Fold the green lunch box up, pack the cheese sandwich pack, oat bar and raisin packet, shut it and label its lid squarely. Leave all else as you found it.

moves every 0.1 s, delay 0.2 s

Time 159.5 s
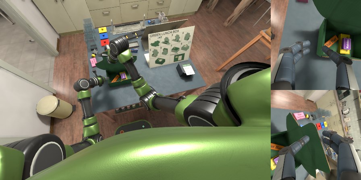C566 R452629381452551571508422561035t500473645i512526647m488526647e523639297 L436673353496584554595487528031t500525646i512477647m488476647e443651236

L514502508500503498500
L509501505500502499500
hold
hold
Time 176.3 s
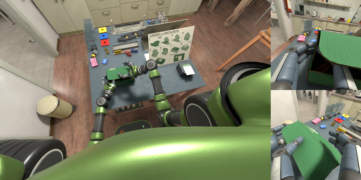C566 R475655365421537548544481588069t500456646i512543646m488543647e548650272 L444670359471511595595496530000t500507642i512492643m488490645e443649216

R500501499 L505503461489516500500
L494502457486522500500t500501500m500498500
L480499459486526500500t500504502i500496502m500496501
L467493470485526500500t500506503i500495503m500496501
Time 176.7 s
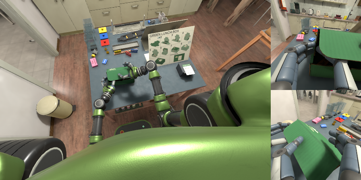C566 R475657365421537548544481588069t500456646i512543646m488543647e548650271 L445670353480515597598499520003t500509642i512491643m488489645e445648210

L457482496480515500500t500506503i500495503
L454473524474505500500i500496502m500498501
L459471548466498498500t500503501
L469475560460497494500
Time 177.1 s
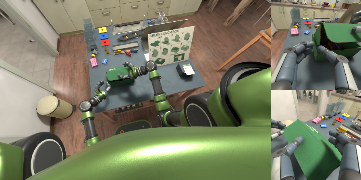C566 R475657365421537548544481588070t500456646i512543646m488543647e548650272 L438669344505530595600500495012t500515644i512486646m488485646e453648213

L480482567456498491500
L491488570455498490500
L505494574456497494500
L519500576459495498500
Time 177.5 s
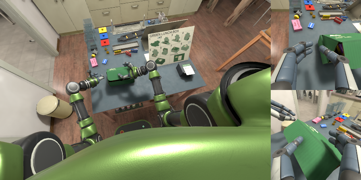C566 R475657365421538548544481588070t500456645i512543646m488543647e548650272 L428663360507563577600494496016t500517645i512484647m488484647e440650241

L529505575463495501500
L536509570467495503500t500503500i500496500m500497500
L541518553474496504500t500512500i500488500m500488500
L545528533480497506500t500519500i500480500m500480500
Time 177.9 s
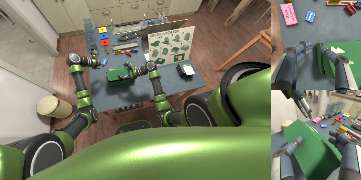C566 R475657365421538548544481588070t500456645i512543646m488543647e548650271 L431664382508591542599489504016t500517645i512484647m488484647e431639278

L548537517485497507500t500523500i500477500m500477500
L548541509489498507500
L538540498493499505500
L525536489496499503500
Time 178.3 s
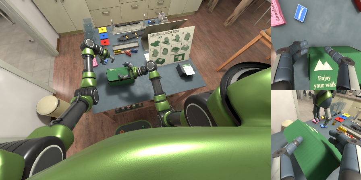C566 R475657364421538548544481588070t500455645i512543646m488543647e548650271 L444671395502599517599496510052t500535646i512466647m488467647e435624298

Rt500501500 L513525486
hold
L502505494
hold
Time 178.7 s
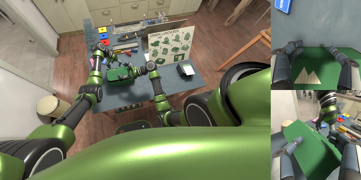C566 R475657364421537548544481588070t500455646i512543646m488543647e548650271 L453682394497599510599501512069t500544645i512458647m488458647e441623299

hold
hold
hold
hold
Rt500501500
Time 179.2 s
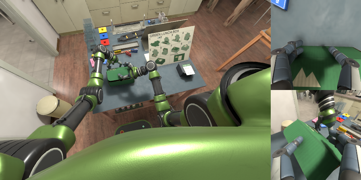C566 R475657365421537548544481588070t500456645i512543646m488543647e548650271 L454685393497599510599502512069t500544645i512457647m488458647e441624298

L499499499
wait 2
R500503496506505492500 L506499499500504500500
R500507494513510485500 L511499499500508500500
R500511493520513479500 L512499499500508500500
R500513494524514478500
R499516495526515481500t500502500
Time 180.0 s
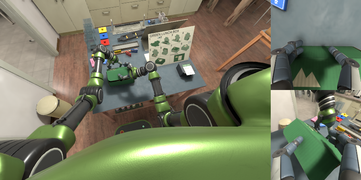C566 R475658364425540553546475585070t500456645i512543646m488543647e548650268 L455685392498599510600502509069t500544645i512457647m488458647e441624299

R498520495528517486500 L501500498
R498524492526517493500
R498526488522517499500
R498524485510514504500t500502500
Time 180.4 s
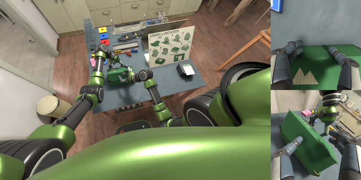C566 R475663363443537573550445567071t500455645i512543646m488543647e552651258 L457684393498599510600502505069t500544645i512457647m488458647e442623300

R499521485497511506500
R499515487484507503500
R501511488474504498500
R501508490471502498500t500500501m500497500
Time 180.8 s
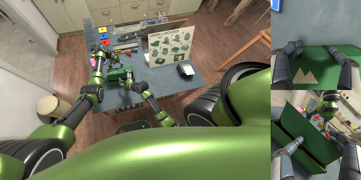C566 R475669360456525586560437549069t500457645i512543646m488545647e558650249 L457685393498599510600502505069t500544645i512457647m488458647e442623300

R501508491471502501500t500499500
R501509493472503504500m500496499
R500510494473504507500t500499500m500495500 L500499499
R500512496475505510500
